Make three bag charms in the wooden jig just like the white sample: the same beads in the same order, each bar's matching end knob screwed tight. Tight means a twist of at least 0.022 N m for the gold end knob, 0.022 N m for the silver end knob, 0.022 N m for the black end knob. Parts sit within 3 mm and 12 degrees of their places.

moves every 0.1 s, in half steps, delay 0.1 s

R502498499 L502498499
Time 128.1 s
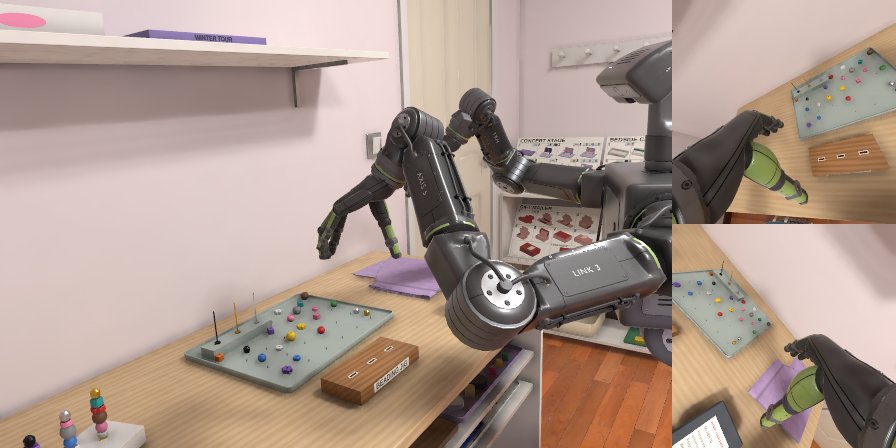C513 R553556561501600500407501536096t515488623i521606624m504606625r487607622l472604602e615554598 L504562466500600500593500464096t515512623i521394624m504394625r487393622l472396602e540564401

R502494499 L502494499
R502484499e500486500 L502484499e500486500
R502470499e500472500 L503470501e500472500
R503456501e500460500 L503456501e499460503
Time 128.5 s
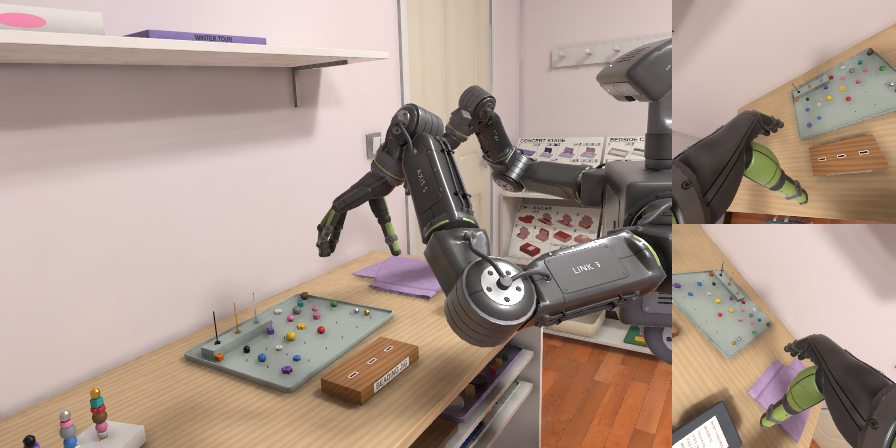C513 R553553561501600500407501536096t515488623i521606624m504606625r487607622l472604602e615551598 L504558466500600500593500464096t515512623i521394624m504394625r487393622l472396602e540560401

R504448500e497454499 L503448501e498454504
R503446498e496452498 L502444499e498450504
R502458499e499460498 L502458499e500460500
R502466499e500468500 L502466499e500468500
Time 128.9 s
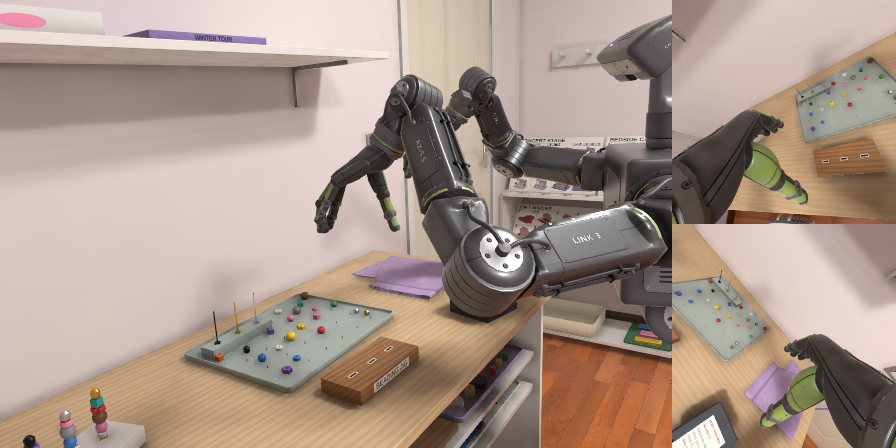C513 R553543561501600500406501535096t515488623i521606624m504606625r487607622l472604602e615541598 L504548466500600500593500464096t515512623i521394624m504394625r487393622l472396602e539551401

R503464501e500468500 L502466499e500468500
R503466501e500468500 L502466499e500470500
R502466499e500468500 L503466498e501468502
R502460499e500462500 L504460500e501462502
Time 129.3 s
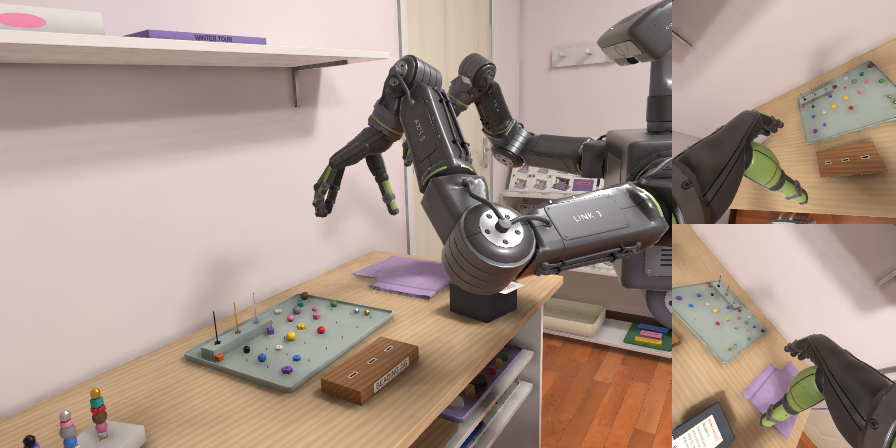C513 R553536561501600500407501536096t515488623i521606624m504606625r487607622l472604602e615534598 L504541466500600500593500464096t515512623i521394624m504394625r487393622l472396602e539544401

R502452499e500456500 L503452501e501454502
R503452501e500456500 L502452499e500454500
R503456501e500458500 L502454499e500458500
R503460498e501460502 L502460499e500460500
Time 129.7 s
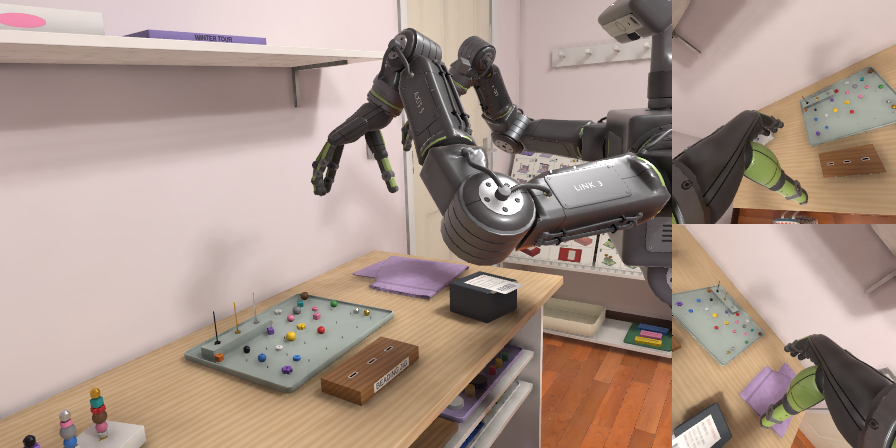C513 R553526561501600500407501536096t515488623i521606624m504606625r487607622l472604602e615524598 L504531466500600500593500464096t515512623i521394624m504394625r487393622l472396602e539534401

R503468498e504464502 L503468501e502464496
R502480499 L503480498
hold
hold
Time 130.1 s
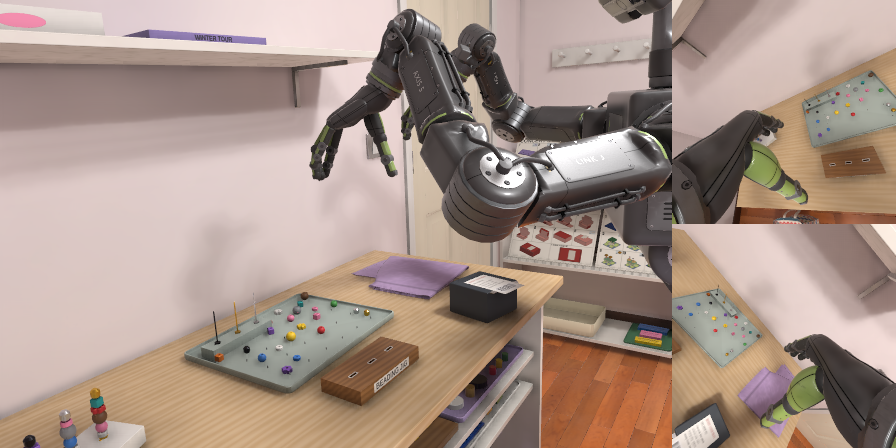C513 R553522561501600500407501536096t515488623i521606624m504606625r487607622l472604602e615520598 L504527466500600500593500464096t515512623i521394624m504394625r487393622l472396602e540529401

hold
L503496501
hold
B500500502
B501500508
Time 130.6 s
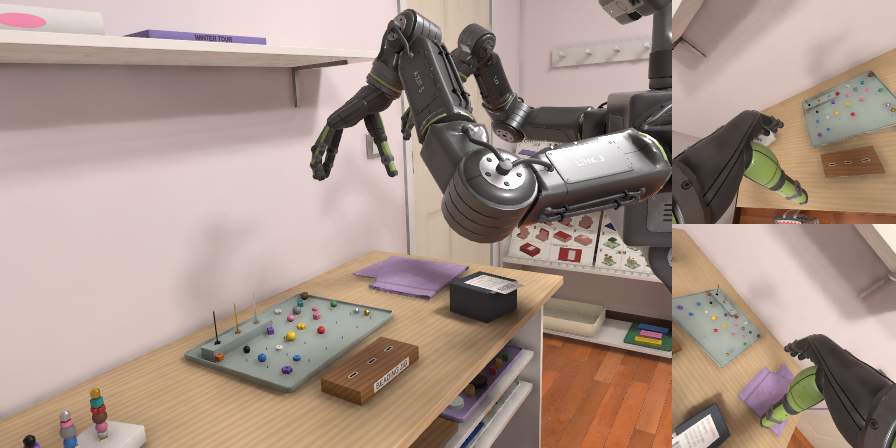C513 R553522561501600500406501535096t515488623i521606624m504606625r487607622l472604602e615519598 L504527466500600500593500464096t515512623i521394624m504394625r487393622l472396602e540529401

B502499519
B504498530
B505498540
B506498548
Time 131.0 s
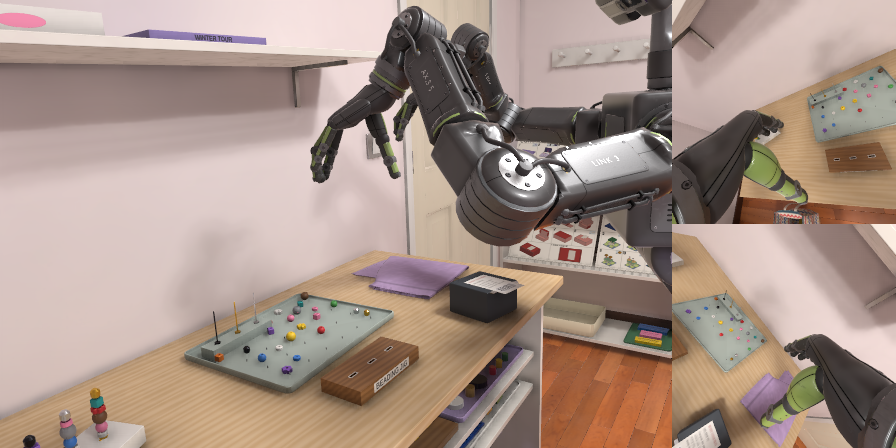C513 R545522554501600500404501528096t515488623i521606624m504606625r487607622l472604602e604519597 L504527456500600500596500472096t515512623i521394624m504394625r487393622l472396602e545529394

B506498557
R503498498 B507497564
B508497570
B509497575
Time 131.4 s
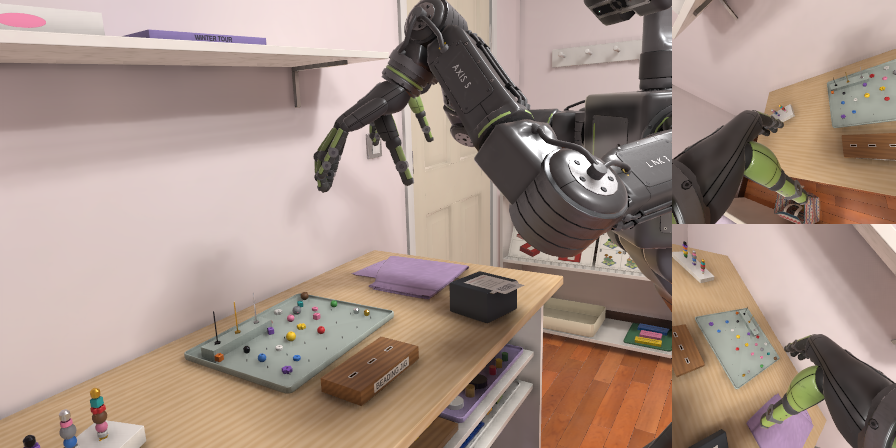C513 R530522537501600500400501509096t515488623i521606624m504606625r487607622l472604602e579520589 L508527432500600500600500490096t515512623i521394624m504394625r487393622l472396602e559529379

B510497578
B510496580
B510496581
B509497580
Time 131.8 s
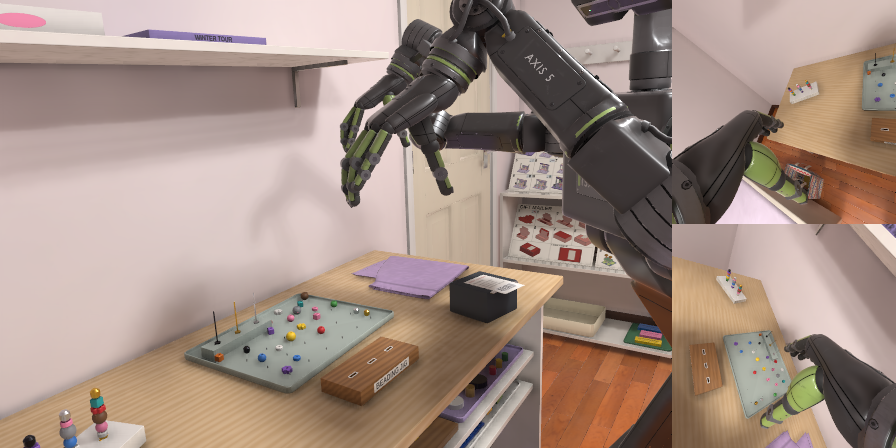C513 R514522511501600500401501485096t515488623i521606624m504606625r487607622l472604602e550520573 L518527404500600500599500514096t515512623i521394624m504394625r487393622l472396602e580529364

B509497578
B509497574
B508497569
B507497562
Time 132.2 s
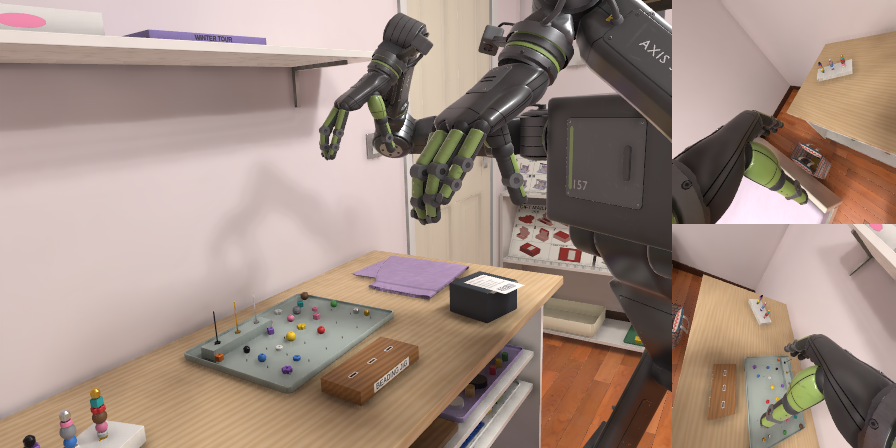C513 R506522483501600501407501464096t515488623i521606624m504606625r487607622l472604602e527519552 L533527380500600500593500536096t515512623i521394624m504394625r487393622l472396602e603529355

B507498555
B506498546
B504498538
B503499528
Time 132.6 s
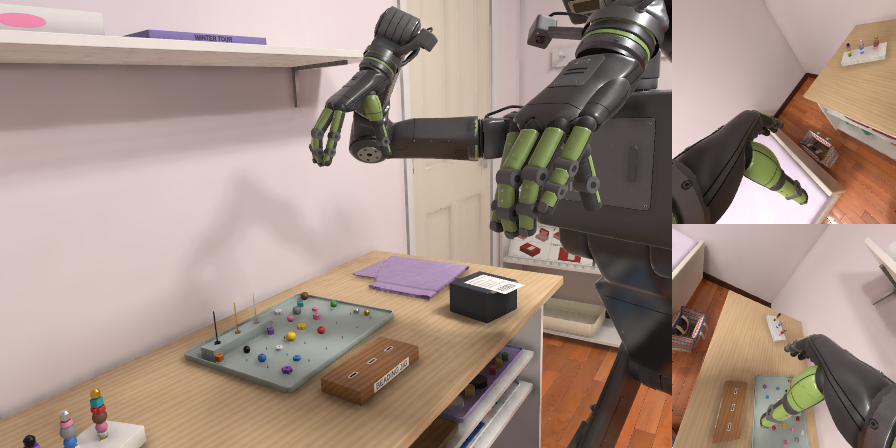C513 R504522465501600501413501451096t515488623i521606624m504606625r487607622l472604602e515519537 L546527367500600500587500549096t515512623i521394624m504394625r487393622l472396602e619529352

B502499517
B501499507
hold
hold
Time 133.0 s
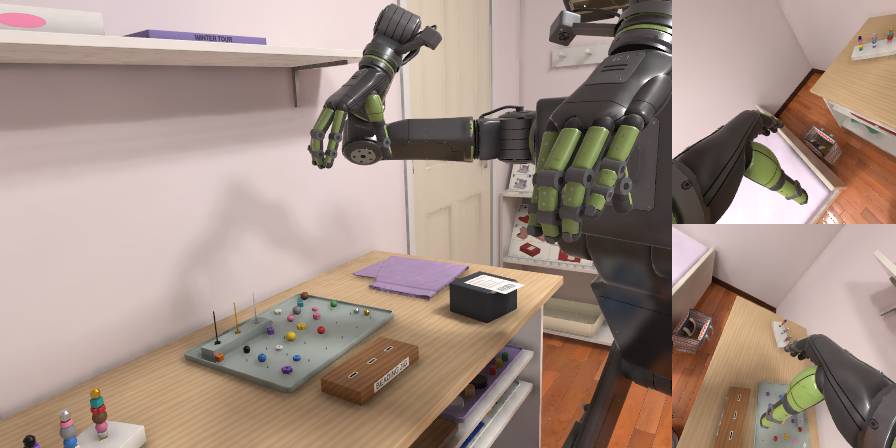C513 R504522461501600501415501448096t515488623i521606624m504606625r487607622l472604602e513519533 L549527364500600500586500552096t515512623i521394624m504394625r487393622l472396602e622529352

hold
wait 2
R504498500499500498500
R507500496495500496500
R510504489490500492500e500506504
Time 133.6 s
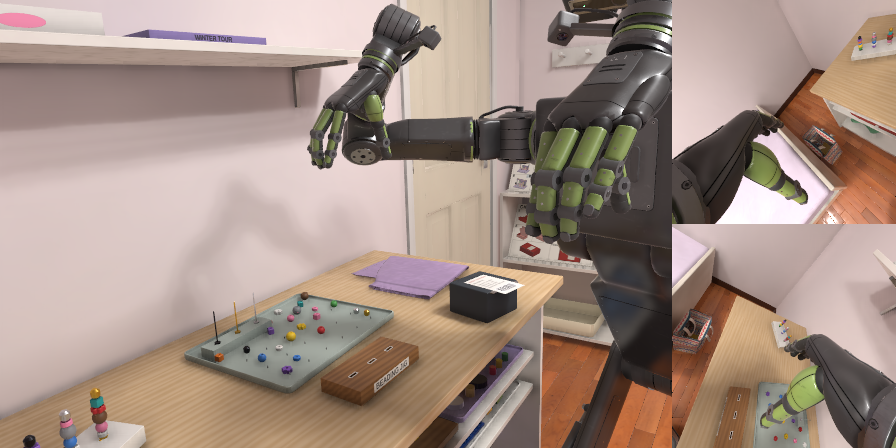C513 R505522461502600500415502448096t515488623i521606624m504606625r487607622l472604602e513520533 L549527364500600500586500552096t515512623i521394624m504394625r487393622l472396602e622529352

R514508484484500486500e502506511
R519508478480500480500e502508511
R525506472475500476500e502512515
R532506468471502469500e504514517
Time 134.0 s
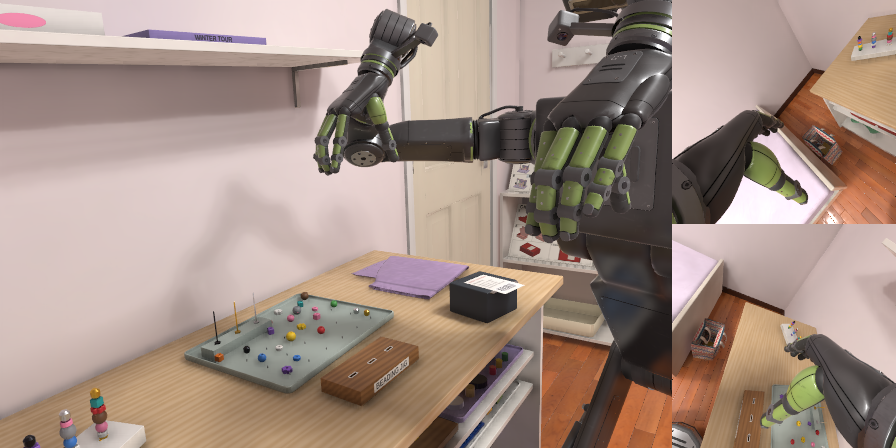C513 R508524456514598488415505448096t515488623i521606624m504606625r487607622l472604602e513521536 L549527364500600500586500552096t515512623i521394624m504394625r487393622l472396602e622529352

R540504465467504459500e504516517
R544496465463506453500e505522523
R546486464460508445500e506522525
R547476465458512434500e508518528
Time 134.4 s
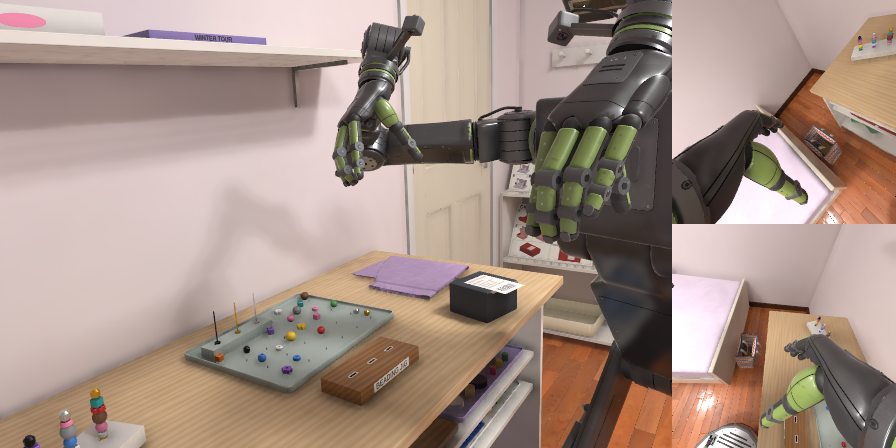C513 R518524447542583464417519448096t515488623i521606624m504606625r487607622l472604602e514525540 L549527364500600500586500552096t515512623i521394624m504394625r487393622l472396602e622529352

R544464469457516425500e510518531
R540450474457518418500e512522533
R529436482458520408500e512524530
R511426488460522400500e513524532
